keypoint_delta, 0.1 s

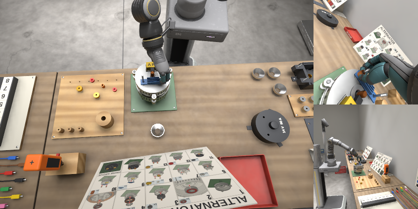R 26 511 290, 3 100 -6, 31 -7 -95, 5, tips 13 30 104, 20 50 105, 5 45 105. Base. Camera 674, 1 94 35, 100 -1 0

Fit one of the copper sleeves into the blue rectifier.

R500500500502499495498500506t501503499i499497499m500500500 B500500500
